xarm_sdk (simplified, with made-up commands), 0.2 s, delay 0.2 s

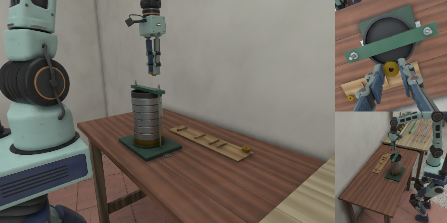R 435 116 315, 1 0 -100, 8 100 0, 28. Base. Camera -24 -561 373, 59 76 -27, 79 -62 -2
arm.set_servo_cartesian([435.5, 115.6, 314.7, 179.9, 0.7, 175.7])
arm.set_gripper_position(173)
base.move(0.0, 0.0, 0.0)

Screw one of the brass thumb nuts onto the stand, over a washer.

arm.set_servo_cartesian([398.7, 180.9, 315.0, 179.9, 0.3, 192.3])
arm.set_gripper_position(0)
base.move(0.1, 0.2, 0.0)
